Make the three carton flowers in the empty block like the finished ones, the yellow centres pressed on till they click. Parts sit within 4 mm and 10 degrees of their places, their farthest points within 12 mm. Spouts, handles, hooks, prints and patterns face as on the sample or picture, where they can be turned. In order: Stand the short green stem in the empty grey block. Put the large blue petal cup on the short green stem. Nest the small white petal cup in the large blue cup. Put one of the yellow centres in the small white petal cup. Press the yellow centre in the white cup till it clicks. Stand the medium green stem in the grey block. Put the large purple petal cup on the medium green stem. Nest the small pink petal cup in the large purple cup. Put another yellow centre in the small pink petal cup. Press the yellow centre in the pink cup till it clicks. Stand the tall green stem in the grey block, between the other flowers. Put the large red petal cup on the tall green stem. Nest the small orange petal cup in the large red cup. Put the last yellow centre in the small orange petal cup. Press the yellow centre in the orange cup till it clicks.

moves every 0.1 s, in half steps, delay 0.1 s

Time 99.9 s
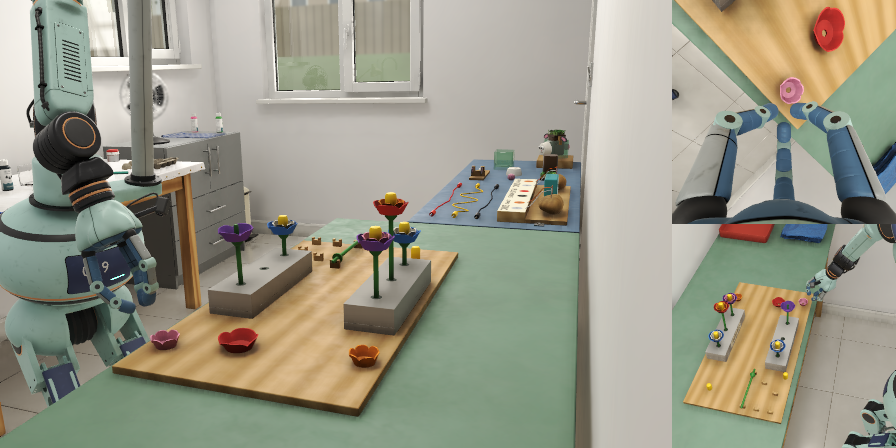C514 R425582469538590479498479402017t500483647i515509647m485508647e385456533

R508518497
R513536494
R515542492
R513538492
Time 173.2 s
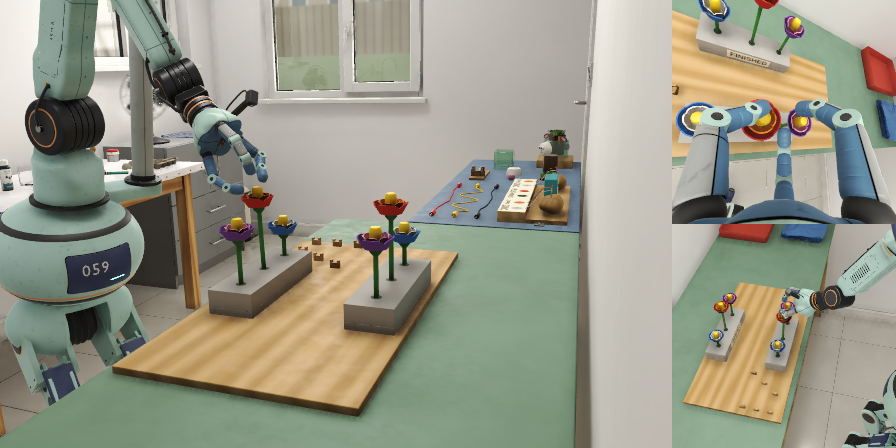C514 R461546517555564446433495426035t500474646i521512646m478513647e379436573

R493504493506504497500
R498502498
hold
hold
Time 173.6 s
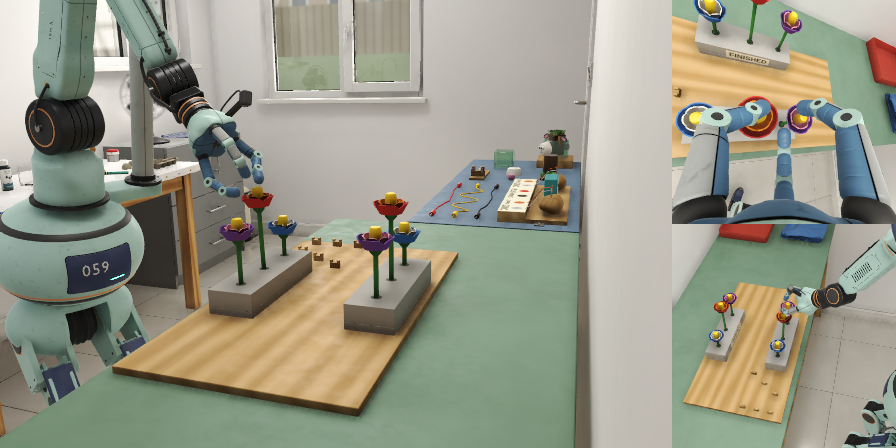C514 R460547516555565447431500428036t500474646i522512646m477513647e379436573

hold
R499506504
R495512507
R497512505
R498508502
R502508500
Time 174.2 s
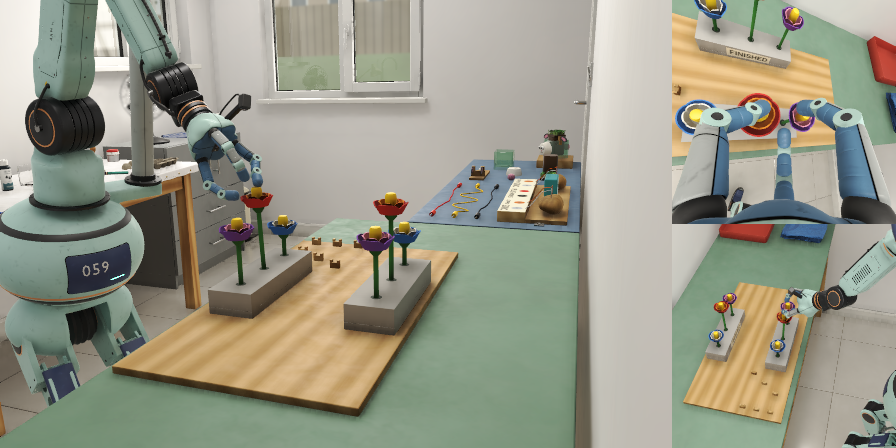C514 R460548517555564447431500428036t500474646i522512646m477513647e380437572

R503508495
R505510493t500500501
R505510493t500499501
R501512496t500498502
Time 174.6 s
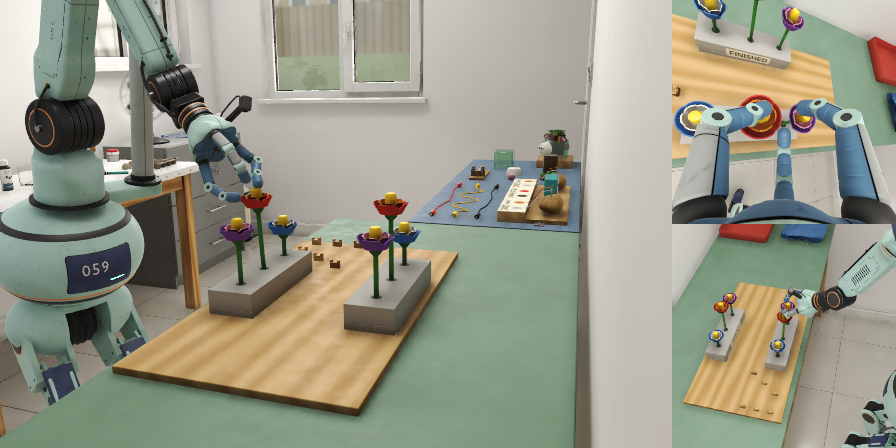C514 R460549516556564447431500428034t500476645i522512646m477513647e381437572

R497512496t500496502
hold
R497512496501500504500t500495502
Rt500495502
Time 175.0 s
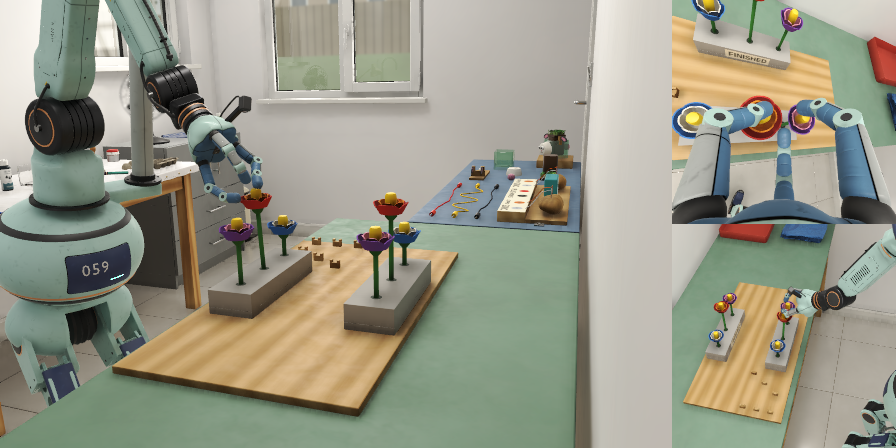C514 R460549515556564447431501428034t500477646i522512646m477513647e381437571

Rt500495502
Rt500495502
Rt500494502
hold
R500508500
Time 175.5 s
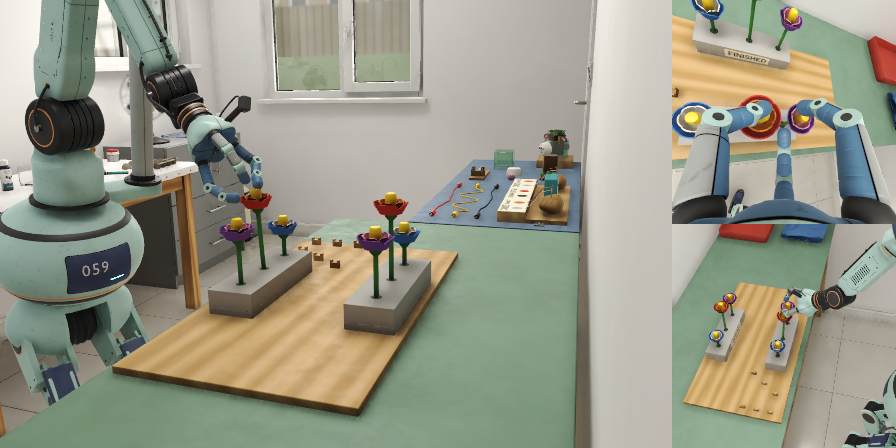C514 R460549515556564447431501428035t500475646i522512646m477513647e381437571

R500504500t500495502
R502502500t500496502
R502500500
R500498498t500499501
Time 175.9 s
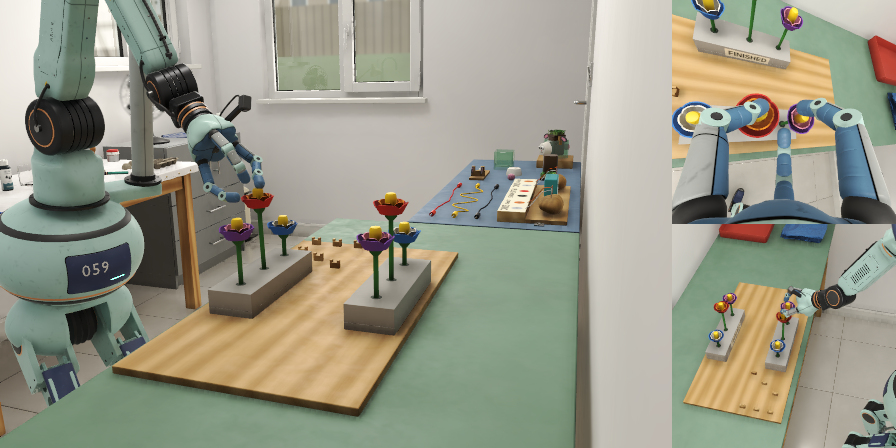C514 R460549515556565448431501428037t500471647i522512646m477513647e380437572

R500498498
Rt500501500
R500496500t500502500
R500494500t500502499
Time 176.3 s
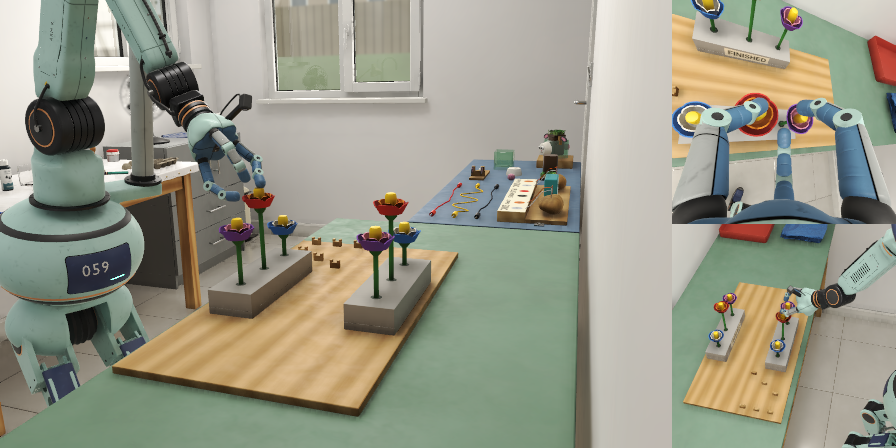C514 R460548515555565447431500428038t500471648i522512646m477513647e380437572

R500492500t500502499
Rt500502499
hold
hold
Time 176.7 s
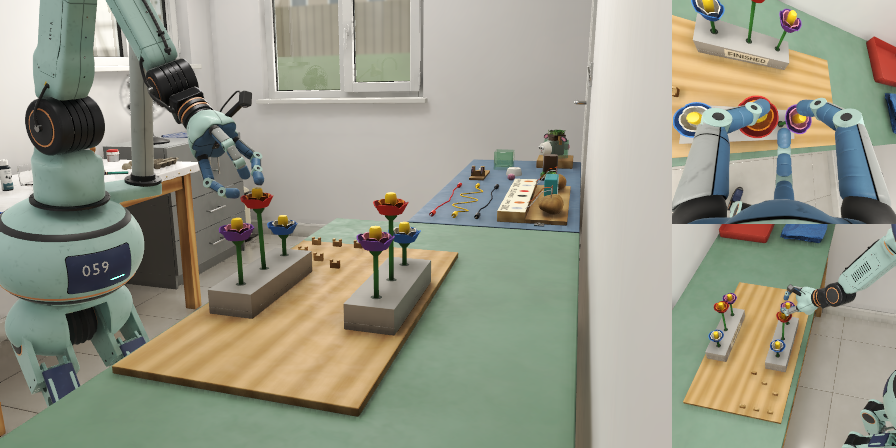C514 R460547515555565447431500428036t500473647i522512646m477513647e379436573

hold
hold
R500490500498494500500
R500482500494488501500
R498486500490484503500
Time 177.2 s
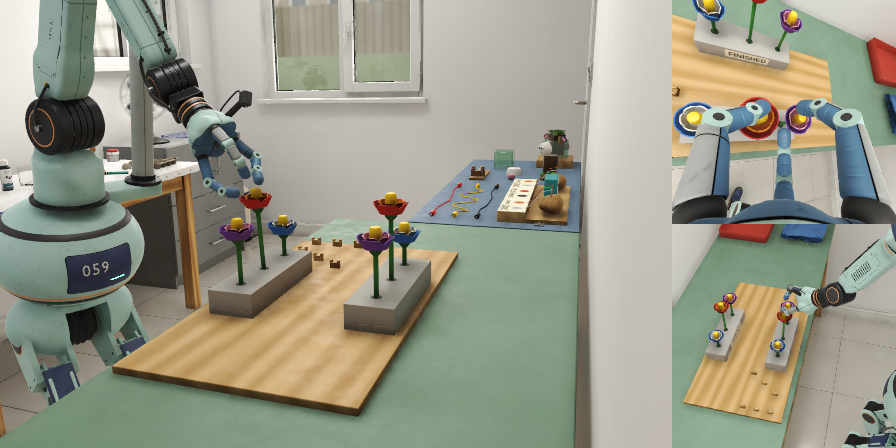C514 R460546515556565448432499426036t500474647i522512646m477513647e378436573

R500492502490480503500
R501496504490478503500
R501500506488476504500
R499500508484470504500
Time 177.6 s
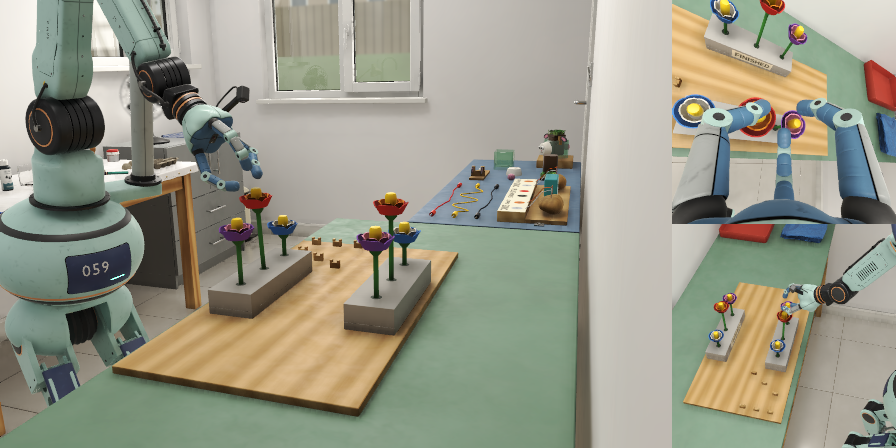C514 R460544516562562452443492418036t500474647i522512646m477513647e376436574

R499500508482466505500
R501498508482462505500
R501498508482462505500
R501498508482466505500
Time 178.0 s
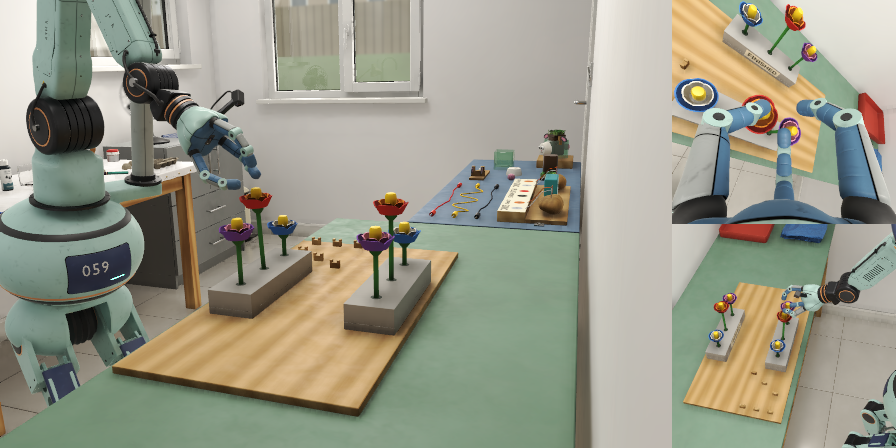C514 R461544518571559461466480408036t500474647i522512646m477513647e375436573

R499500508487470506500
R499500506490478503500
R501502504492484503500
R502504502490480503500
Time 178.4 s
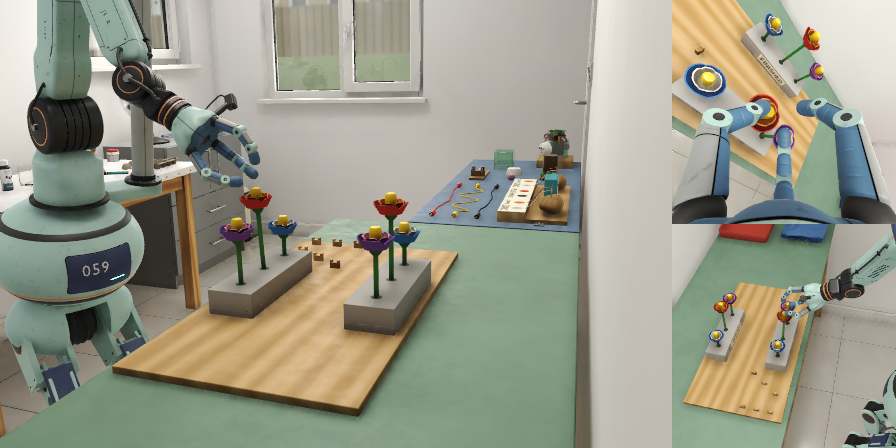C514 R461543520576558471487470406036t500474647i522512646m477513647e375436572

R500506500486474504500
R500508500486474504500
R500510500490482501500
R500508500496490501500
